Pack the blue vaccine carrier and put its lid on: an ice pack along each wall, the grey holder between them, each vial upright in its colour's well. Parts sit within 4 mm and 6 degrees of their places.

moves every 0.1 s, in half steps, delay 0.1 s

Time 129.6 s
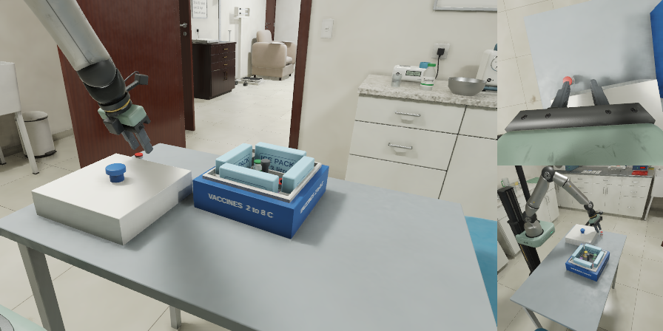C524 R430581450521591537587500450039e415469360

R474506511501486502500
R483504507501490502500
hold
R498500501
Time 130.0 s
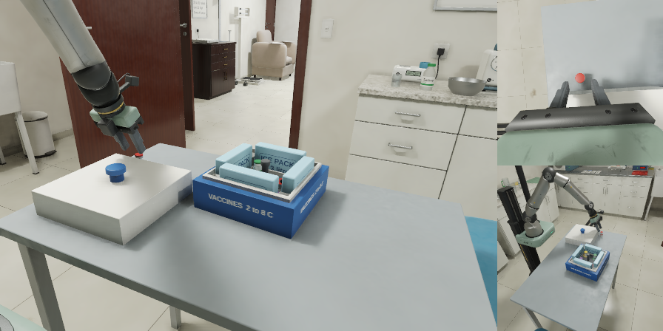C524 R425583453517590539592500460042e415470362

hold
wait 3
R503522505
R506544508499500498500
R506550513
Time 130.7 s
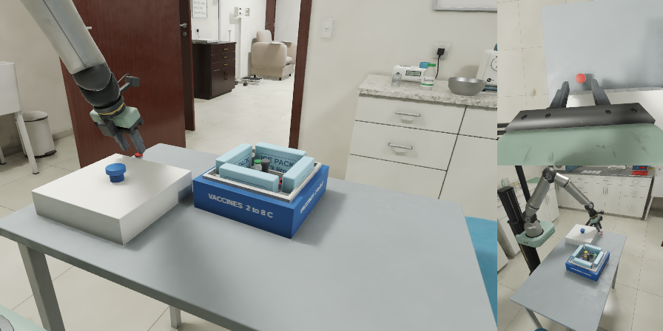C524 R425584453517590539592500460042e415471363

R506542513
R506528508
R502514506
hold
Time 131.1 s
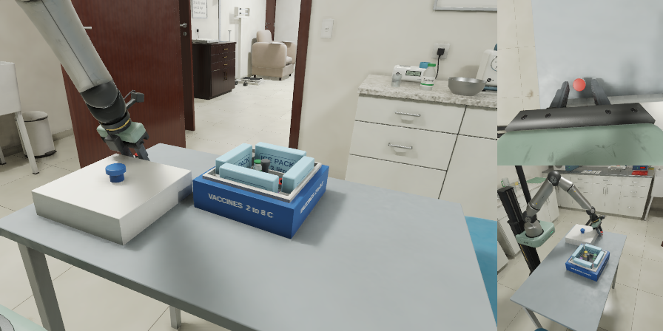C524 R427594455517591539592500460042e414476369

hold
R500500500500502500460
R500500500500502500460
R500502500500500500471
